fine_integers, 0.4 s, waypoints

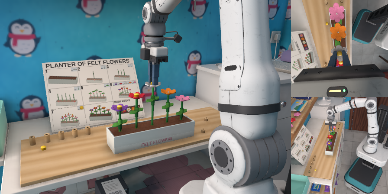R 222 -407 244, 0 -1 -100, -42 91 -1, 17. Base. Camera 269 420 454, -2 -95 -31, -100 2 1
22157,-40726,24397,-6735,30674,-99,1668,0,0,0

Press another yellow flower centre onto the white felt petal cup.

22162,-40751,24996,-6747,30688,-29,0,-3,-4,3
